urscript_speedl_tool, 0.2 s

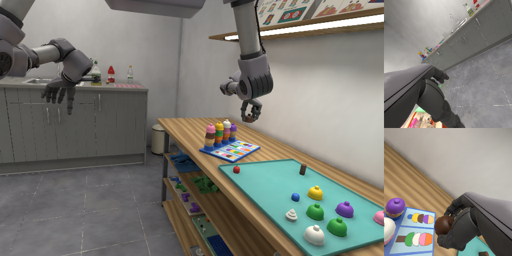R 314 251 1169, 0 100 0, 90 0 43, 41, tips 15 16 124, 23 73 126, 5 72 126, -11 41 61, -27 39 55. L -498 203 913, -23 97 5, 75 21 -63, 96, tips 15 12 123, 26 -105 124, 5 -106 125, -16 -106 122, -40 -102 103. Base. Camera 1211, 2 27 96, 100 -8 0

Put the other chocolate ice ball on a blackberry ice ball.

speedl(in_tool([0.274, 0.024, -0.042, 0.03, -0.02, -0.20]), a=5) # right
rq_move(184) # right
set_thumb([0.000, 0.000, 0.000]) # right
set_index([0.000, 0.000, 0.000]) # right
set_middle([0.000, 0.000, 0.000]) # right
set_ring([0.000, 0.000, 0.000]) # right
set_little([0.000, 0.000, 0.000]) # right
speedl(in_tool([0.000, 0.000, 0.000, 0.00, 0.00, 0.00]), a=5) # left
rq_move(0) # left
set_thumb([0.000, 0.000, 0.000]) # left
set_index([0.000, 0.000, 0.000]) # left
set_middle([0.000, 0.000, 0.000]) # left
set_ring([0.000, 0.000, 0.000]) # left
set_little([0.000, 0.000, 0.000]) # left
set_base([0.000, 0.000, 0.00])
